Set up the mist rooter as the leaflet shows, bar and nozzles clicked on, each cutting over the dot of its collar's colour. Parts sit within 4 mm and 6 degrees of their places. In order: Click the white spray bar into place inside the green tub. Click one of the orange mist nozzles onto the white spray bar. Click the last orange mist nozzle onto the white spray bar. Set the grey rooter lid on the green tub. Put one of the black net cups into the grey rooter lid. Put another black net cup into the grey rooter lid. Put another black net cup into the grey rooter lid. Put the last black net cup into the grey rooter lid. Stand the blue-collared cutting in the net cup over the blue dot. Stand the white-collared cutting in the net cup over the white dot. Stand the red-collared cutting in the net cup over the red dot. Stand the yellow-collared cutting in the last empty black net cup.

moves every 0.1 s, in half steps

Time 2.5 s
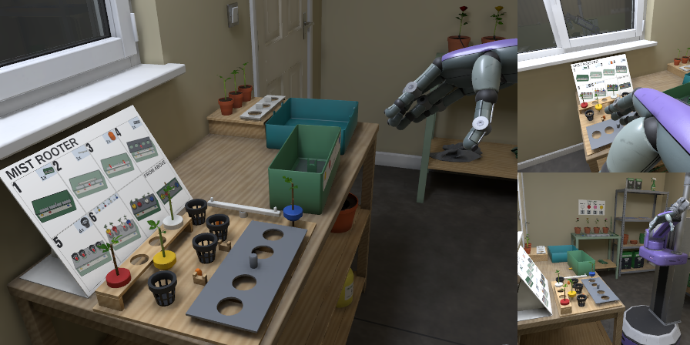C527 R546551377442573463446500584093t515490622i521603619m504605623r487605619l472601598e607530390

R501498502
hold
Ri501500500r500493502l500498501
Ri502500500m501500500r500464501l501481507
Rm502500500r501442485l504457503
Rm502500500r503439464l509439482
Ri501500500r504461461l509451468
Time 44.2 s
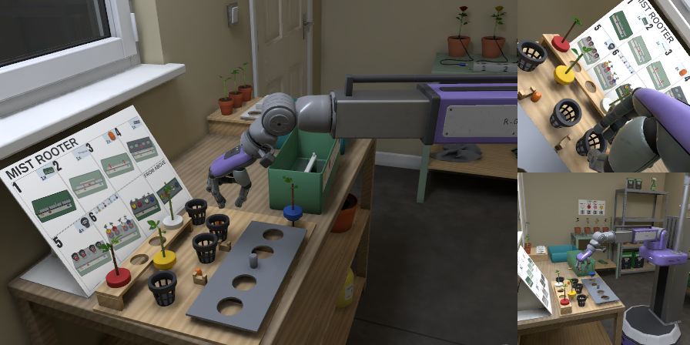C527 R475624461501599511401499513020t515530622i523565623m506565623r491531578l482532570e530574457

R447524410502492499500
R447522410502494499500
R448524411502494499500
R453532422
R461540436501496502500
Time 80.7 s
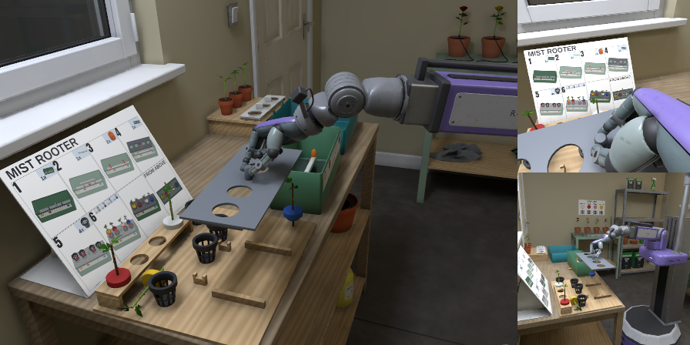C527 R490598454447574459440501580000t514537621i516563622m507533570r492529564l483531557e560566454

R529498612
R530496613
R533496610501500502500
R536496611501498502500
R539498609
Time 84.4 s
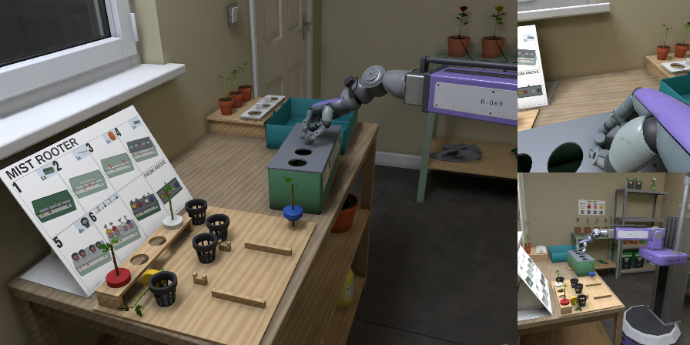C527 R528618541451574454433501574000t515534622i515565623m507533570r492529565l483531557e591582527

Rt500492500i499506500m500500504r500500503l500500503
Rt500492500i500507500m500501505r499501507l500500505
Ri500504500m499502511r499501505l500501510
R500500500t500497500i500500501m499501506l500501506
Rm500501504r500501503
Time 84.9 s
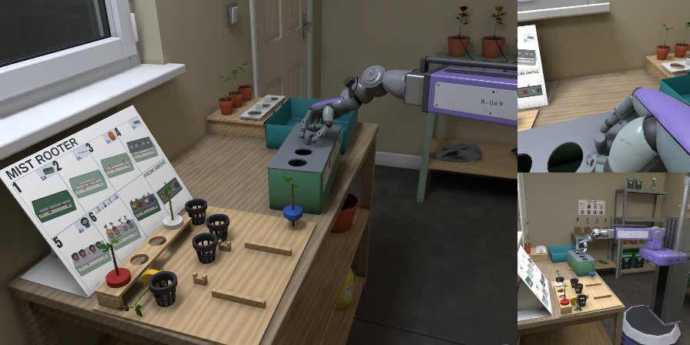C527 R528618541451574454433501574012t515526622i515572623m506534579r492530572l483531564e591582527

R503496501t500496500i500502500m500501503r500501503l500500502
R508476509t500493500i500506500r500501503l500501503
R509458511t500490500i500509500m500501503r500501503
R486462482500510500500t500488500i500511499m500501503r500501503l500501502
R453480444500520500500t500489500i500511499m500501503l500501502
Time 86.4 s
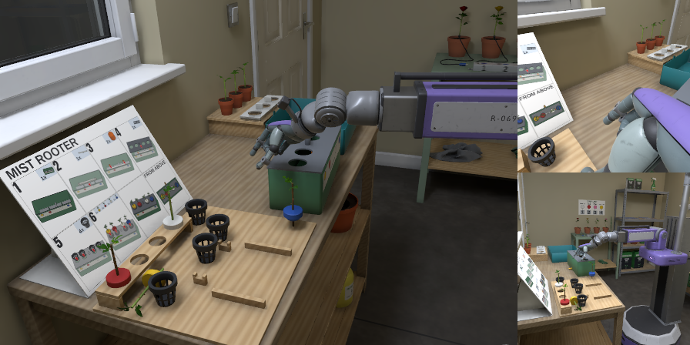C527 R490615497435575486482502598038t515508622i515587622m507536587r492532578l482532570e556579472

R444532402500532500500
R445532406500530500500
R451538419497526499500
R457542436497520499500
R466542463500512500500
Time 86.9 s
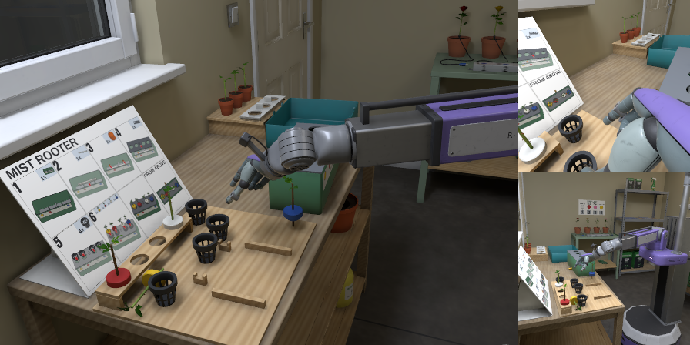C527 R476624475434575503507503600038t515508622i515587622m507536587r492532578l482532570e536587447

R476540484500504500500
R488524499
R498508501
hold
hold
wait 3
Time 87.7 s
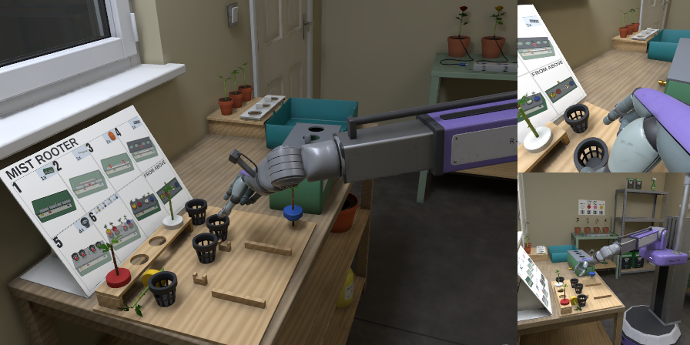C527 R473630473434575504509502600038t515508622i515587622m507536587r492532578l482532570e531592445

R503496503
hold
hold
hold
R496512502
R490528502
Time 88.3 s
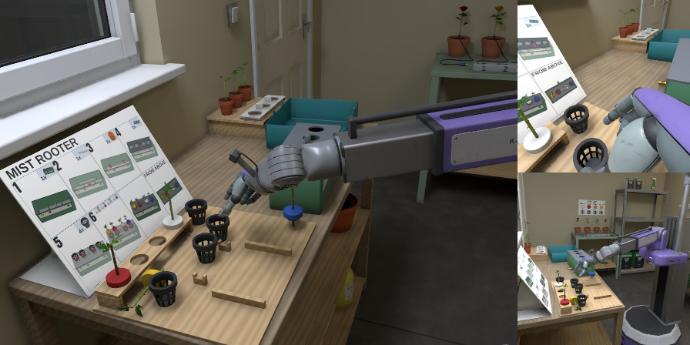C527 R473631473434575504509502600038t515508622i515587622m507536587r492532578l482532570e531592445

R484538503
R484538503
R487532501
R492522501
R496510502
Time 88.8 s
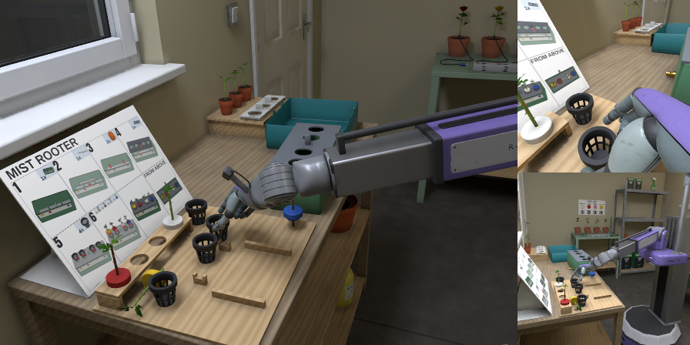C527 R469640473434575504509502600038t515508622i515587622m507536587r492532578l482532570e527600445

hold
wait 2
Rt500503500i500491501
Rt500504500i500489501
hold
Ri500499500
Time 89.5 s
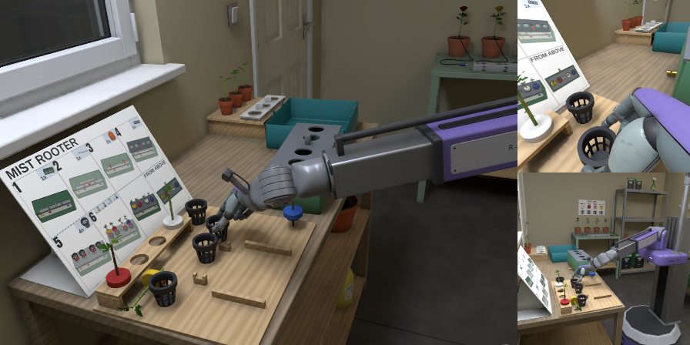C527 R469640474434575504509502600032t515510622i515578623m507536587r492532578l482532570e527600445

Rt500501500i500503500r500499500
Rt500505500i500499500m500499497r500499497l501500499
Rt501510499i501492500m500498496r500499496l501499496
Rt501511499i501489500m500498496r500499496l502499496
Rt501511499m500498496r500499496l502499496
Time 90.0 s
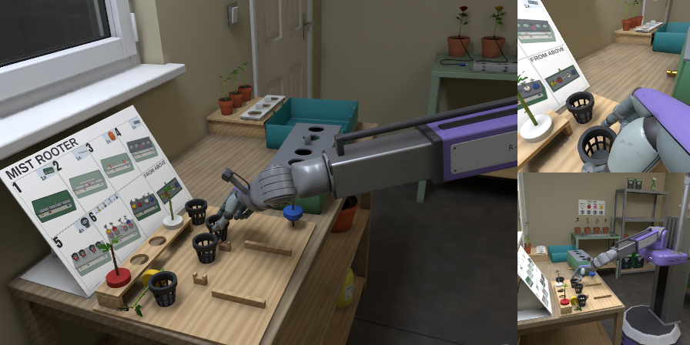C527 R469640474434575504509502600028t515513622i515579623m507535583r492531575l483531567e527600445

Ri500489500m500498496r500499496l502500496
Ri500491499m500499496r500499496l501499496
Rt500511498m500499496r500499496l501499496
Rm500499496r500499496l500499496
R503494501m500499496r500499496
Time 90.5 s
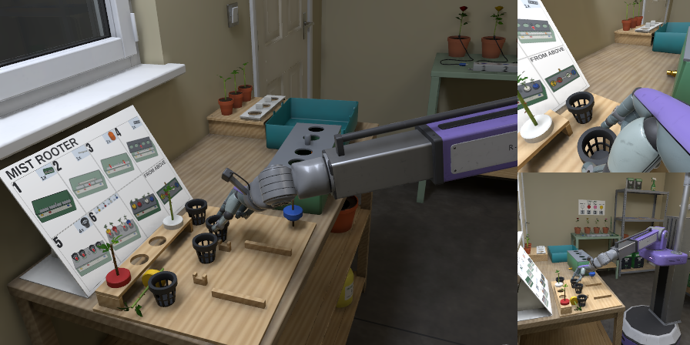C527 R469640474434575504509502600026t515514622i515577623m507532577r492529569l484530560e527600445

R503478503i501492499m500499496r500499496
R507458510500502500500m500499496r500499496l500501499
R518442536500506500500
R532436562501510502500t500508499i501490500m500500497r500500497l500501499
R539434579501512502500t500513498i501485499
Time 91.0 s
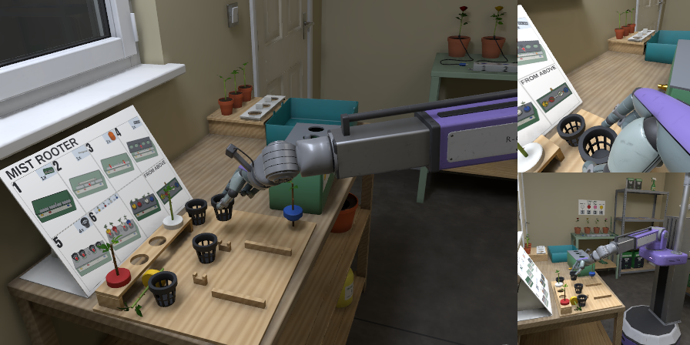C527 R473628482434575507513502599025t515515622i515578623m507532572r492528565l483531557e529592450

R541434583500512500500
R543438584500512500500m500501498r499501498
R549442586501512502500
R553446586501512502500
R555452585500512500500
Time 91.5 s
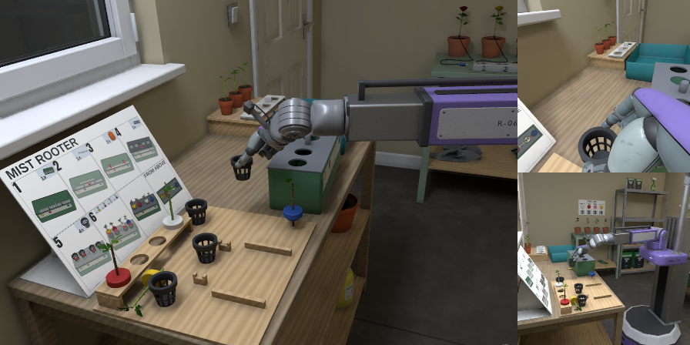C527 R485614504435575513523503597025t515515622i515576623m507532569r492529564l483531557e538579465

R559458583500514500500
R563462584501514502500
R566466585501514502500
R568470586502512499500
R568472586502512499500
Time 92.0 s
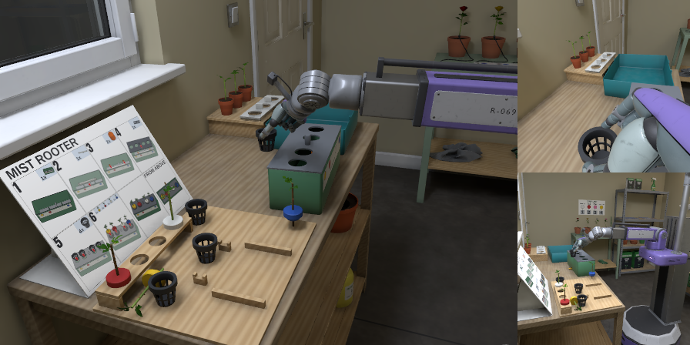C527 R501605526437575520533503594025t515515622i515576623m507532569r492529564l483531557e549571480

R570476585500514500500
R569482583500514500500
R570486585500514500500
R570492585503512501500
R573500586503512501500
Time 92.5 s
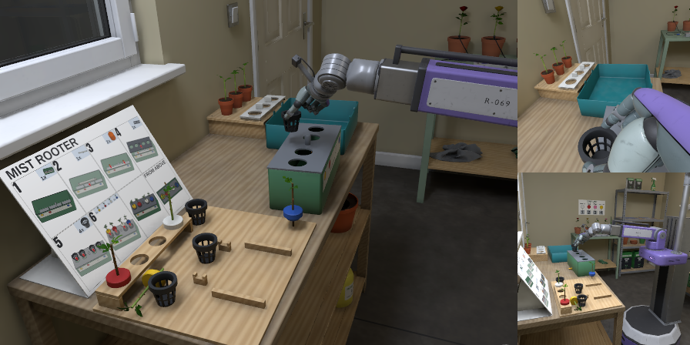C527 R519602547439574527543503590025t515515622i515576623m507532569r492529564l483531557e562568496

R573508586500512500500
R571514582500514500500
R567516578500514500500
R561520569502512499500
R544526551502508499500
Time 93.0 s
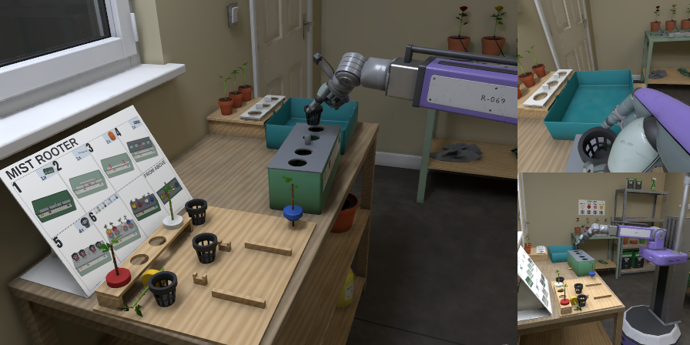C527 R536606567442574533552503585025t515515622i515576623m507532569r492529564l483531557e573571510

R526530530
R512520512500502500500
hold
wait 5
R502500499
hold
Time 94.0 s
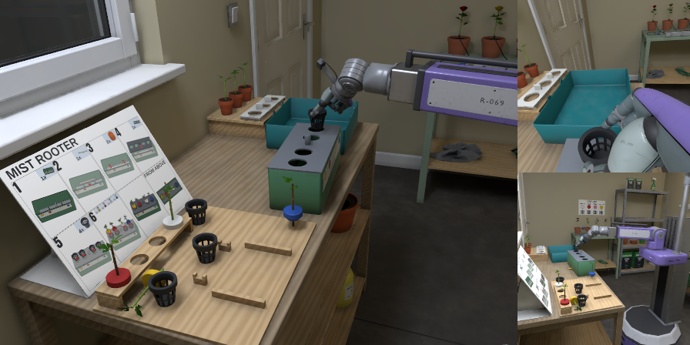C527 R538610569442574534553503584025t515515622i515576623m507532569r492529564l483531557e575575513

hold
hold
R498518501
R495534502503498501500t499514498i502487499r500500498l501500500
R496542502
R500538500
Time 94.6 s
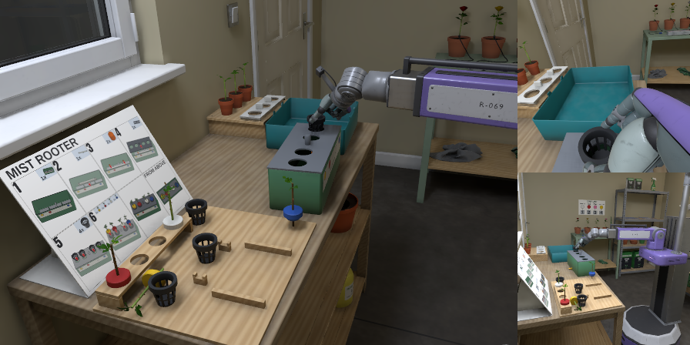C527 R538616570442574534553502585025t514515622i515576623m507532569r492529564l483531556e575580513

R502532499
R502522499
R502510499
Rt502514498
hold
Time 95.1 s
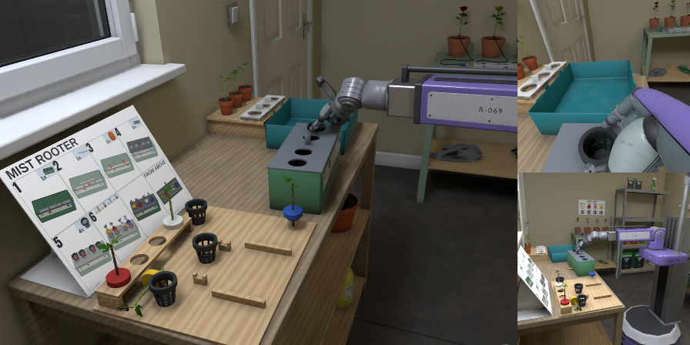C527 R538621570442574534553502585025t513514622i515576623m507532569r492529564l483531556e575584513

hold
Rt501507499i501494500r500500499
R501496502t499500500i500501500r500500501
Rt499499500r499500500
Rr500500499
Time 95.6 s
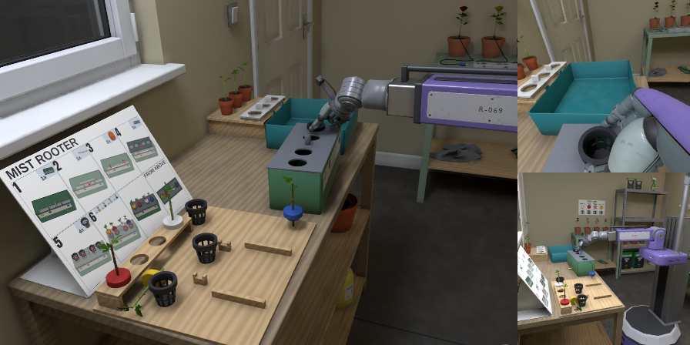C527 R537620570442574534553502585027t513513622i515579623m507532569r492529565l483531556e575584513

Rt500499500i500499500r500500499
Rt500499500i500501500
Rt500495500i500504500m500500501r500500501l500500501
Rt501492499i500510499m500501508r499501505l500500502
Rt502490500i500511499m500502509r499501506l500500508
Rt502495500i500506499m500502509l500499508
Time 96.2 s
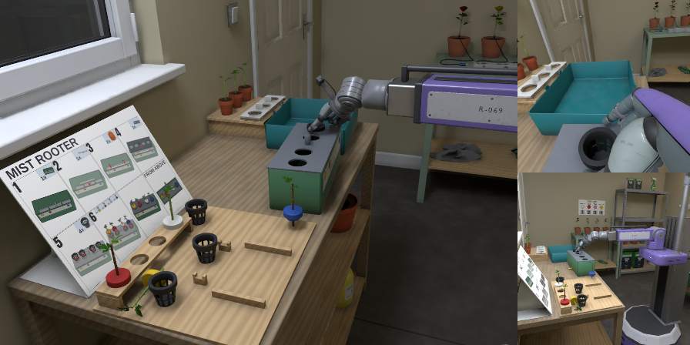C527 R538620570442574534553502585041t514505622i515588622m507533576r492529568l483531559e575584513

Rt501499500m499503509r500502508l500501509
Rt500502500m499502507r500502507
Rt500503500m500502506r500501504l500502505
R507488495t500505500i500497501m500501503r500500502l500501504
R511466486
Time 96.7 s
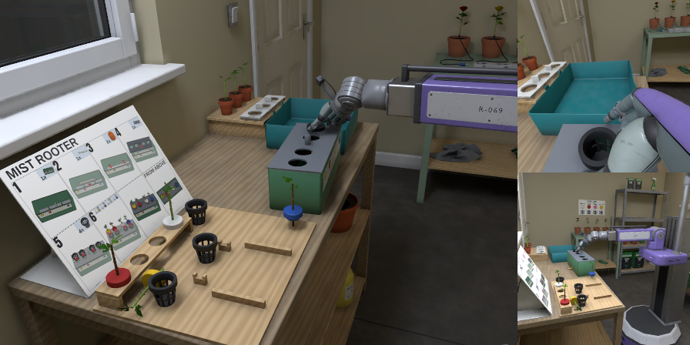C527 R538620569442574534553502585042t515506622i515589622m506536586r492531577l482532569e575583513

R502454469500498500500m500500501
R478460444500492500500
R452474425500488500500l500501501
R437486416499486498500
R431492417499484498500
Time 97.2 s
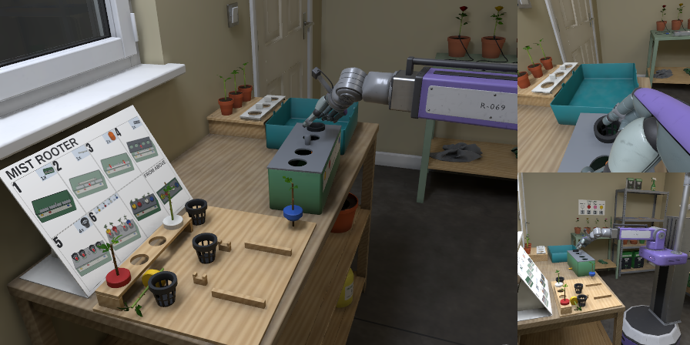C527 R530612555440574530547502588038t515509622i515586623m506536587r492531578l482532570e572577502

R427496419499482498500
R426498421499482498500
R425502424499484498500
R421506425497486499500
R420510428497486499500
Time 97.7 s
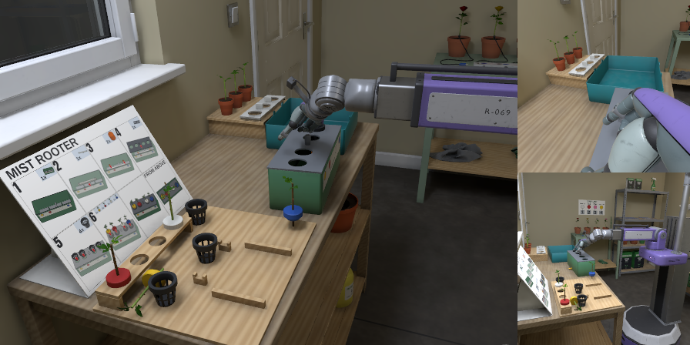C527 R510612534438576522535501594038t515509622i515586623m506536587r492531578l482532570e558577488

R417514430500484500500
R417516431500484500500
R420516433497484499500
R419518431497482499500
R420518433499482498500
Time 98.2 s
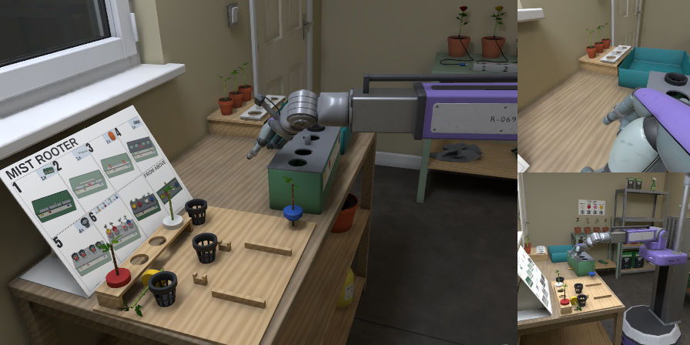C527 R488617516437577513522501598038t515509622i515586623m506536587r492531578l482532570e542580477

R420518433499484498500
R417516431497484499500
R417518431497484499500
R422522438499484498500
R430530446500486500500
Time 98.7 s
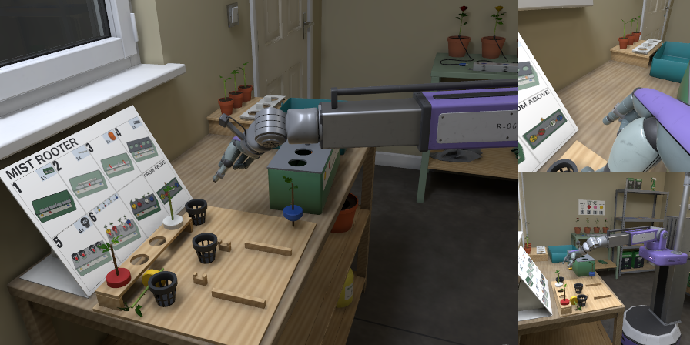C527 R467622498438578504508502600038t515509622i515586623m506536587r492531578l482532570e524584466

R444536463498490501500
R463538481
R482530495
hold
R503500501
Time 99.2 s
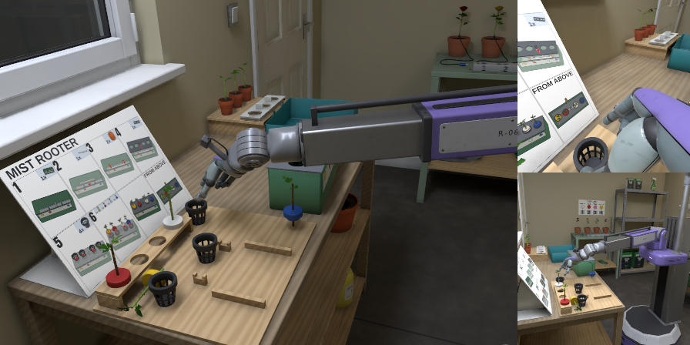C527 R458630493437578501504502600038t515509622i515586623m506536587r492531578l482532570e516591463

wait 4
R503496503
hold
R503496503
hold
hold
R496512502
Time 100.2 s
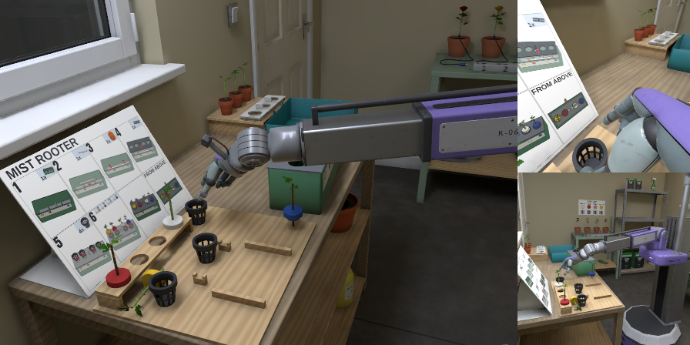C527 R458630493437578501504502600038t515509622i515586623m506536587r492531578l482532570e516590463

R492526501
R487536501
R487536501
R487530501
R494522501
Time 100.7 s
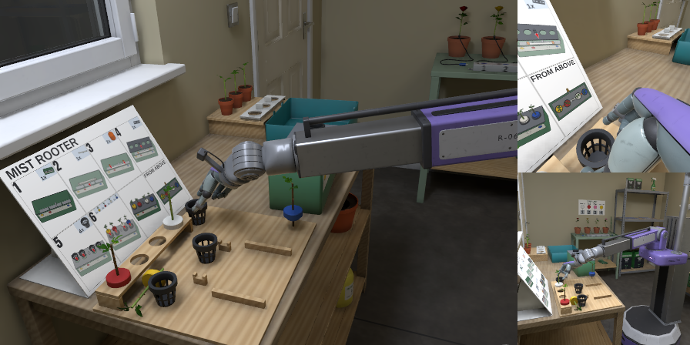C527 R454638493437578501504502600038t515509622i515586623m506536587r492531578l482532570e513598463

R498512501
hold
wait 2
Rt500502500i500496500
Rt500503500i500494500
Rt500503500i499496500
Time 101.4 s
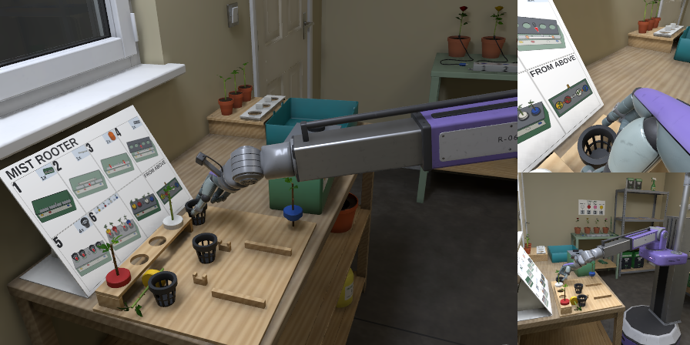C527 R454640493437578501504502600033t515510622i516582623m506536587r492531578l482532570e512599463

Rt500503500i499495500
Ri500493500
Rt500502500i500493500
Rt500499500i500499500
Rt500506499i500496500m500499499r500500498l500500499
Rt501511499i501491500m500498496r500499496l501499496
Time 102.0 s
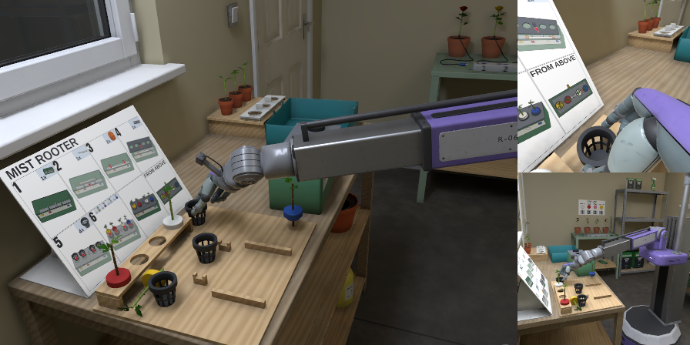C527 R454640493437578501504502600030t515512622i515578623m506536587r492531578l482532570e512599463

Rt501513498i501488499
Rt501510499m500498496r500499496l502499496
Rt501514498i501485498m500498496r500499496l502500496
Rm500498496r500499496l501500496
Rm500499496r500499496l501499496
Rm500499496r500499496l500499496
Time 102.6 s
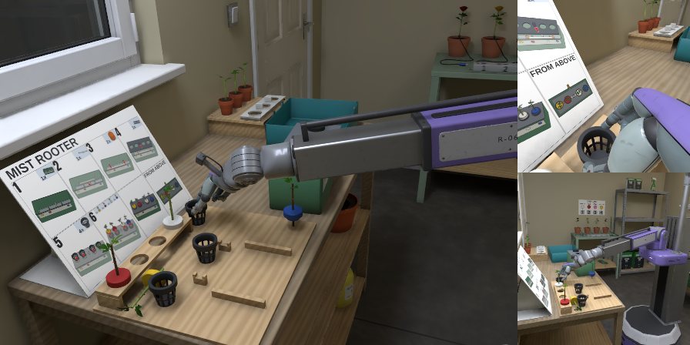C527 R454640493437578501504502600025t515514622i515575623m507533579r492529571l483531562e512599463

R503494501m500499496r500499496l500500496
R503478503m500499496r500499496
R510460507m500499496r500499496l500500498
R530452524500512500500
R552452545500524500500m500500497r500500497
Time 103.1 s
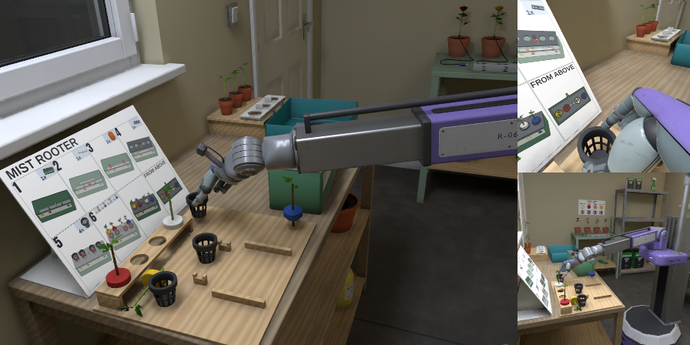C527 R456634495437578502506502600024t515515622i515575623m507531573r492528566l483531557e514594464

R564452557500530500500
R571452563500532500500
R572450564500532500500m500501498r500501498
R572450564500532500500
R574452564500534500500
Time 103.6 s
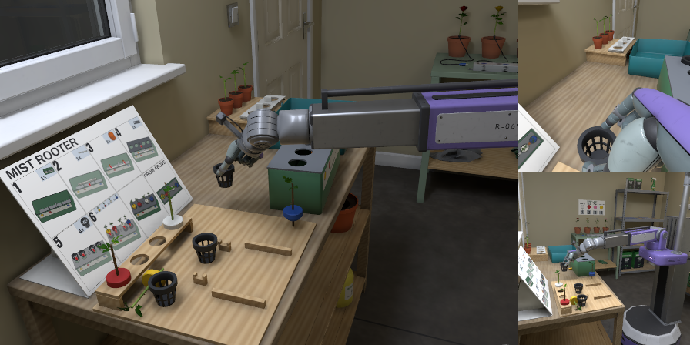C527 R474622511440578518533503594024t515515622i515575623m507532570r492528565l483531557e522583471

R576456563500534500500
R577456565500534500500
R577456565502534499500
R578460564502534499500
R580462563500534500500
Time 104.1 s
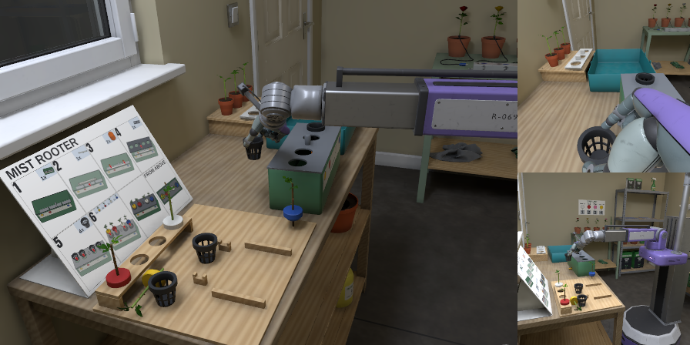C527 R493611527448578535558503581024t515515622i515575623m507532570r492529564l483531557e530574480

R579464561500534500500
R579464561502534499500
R579466561502536499500
R576472558500536500500
R576480554500534500500
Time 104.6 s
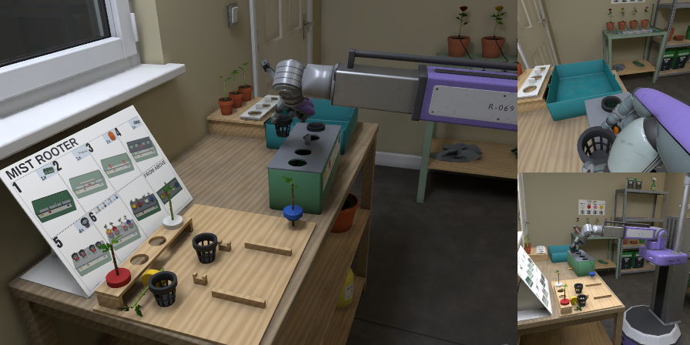C527 R513603542460578549579503561024t515515622i515575623m507532570r492529564l483531557e537567491

R578490553500532500500
R576508543501530497500
R567524534501528497500
R548536520500518500500
R527536512
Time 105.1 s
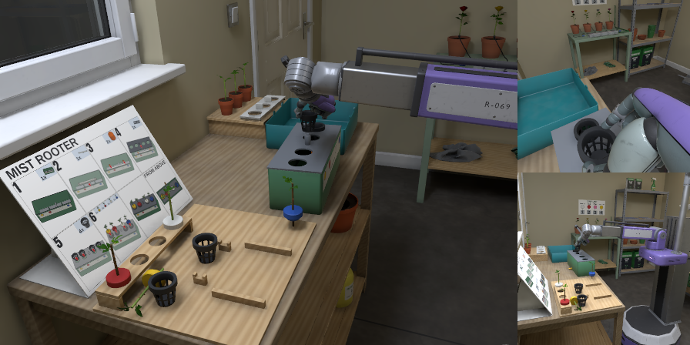C527 R531606552472578557591503541024t515515622i515575623m507532570r492529564l483531557e544570501

R513522505
R505506502
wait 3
Rt500513498r499500498
R502500499
hold
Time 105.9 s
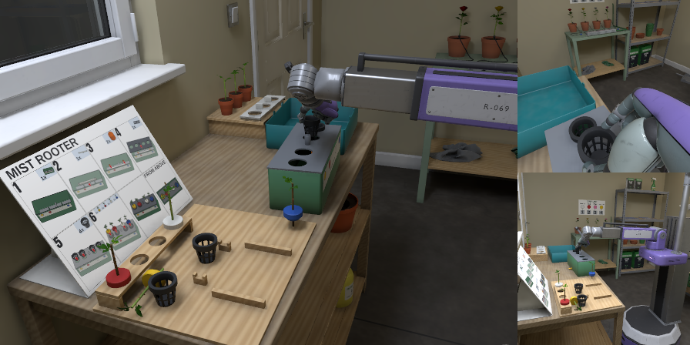C527 R532609553473578557592503540024t515515622i515575623m507532570r492529564l483530557e545573501

hold
hold
R502516499
R504536498
R504544498
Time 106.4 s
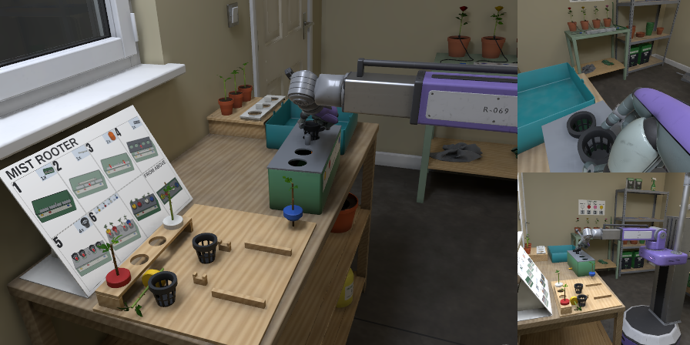C527 R532614552473578557592503540024t514515622i515575623m507532570r492528564l483530557e545576501

R502538499
R502530499
R502522499500500500500
R502512499
hold
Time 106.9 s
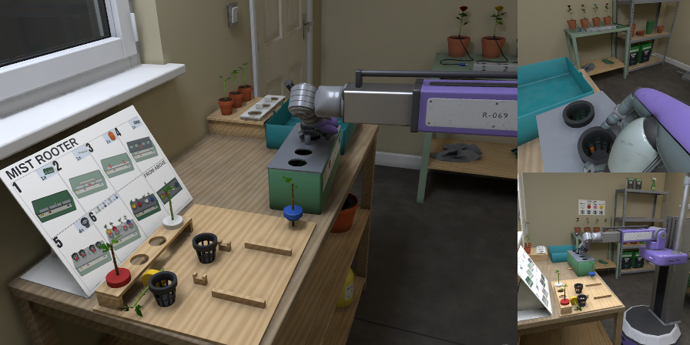C527 R532621552473577557592503540024t514515622i515575623m507532570r492528564l483530557e545582500

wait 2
R503496501t500507499i501493500r500500499
Rt499500500i500499500r500500501
R503496501t500499500i500501500r499500500
Rr500500499
Rt500499500r500500499
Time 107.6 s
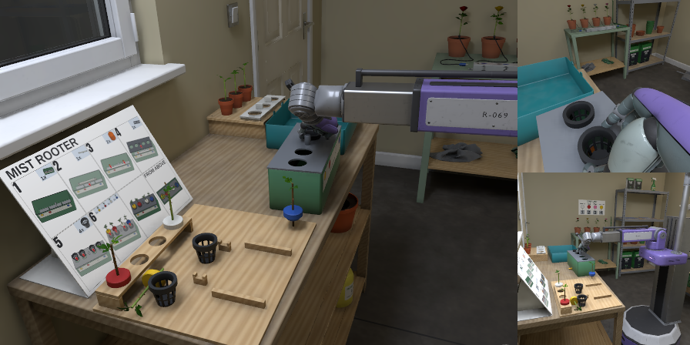C527 R532620552473578557592503540027t514513622i515578623m507532570r492528565l483530557e545582501

Rt500499500i500501500
Rt500495500i500504500m500500501r500500501l500500501
Rt501491499i500511499m500501508r500501506l500499505
Rm500501511l500501508
Rt501497500m500503512l500501506
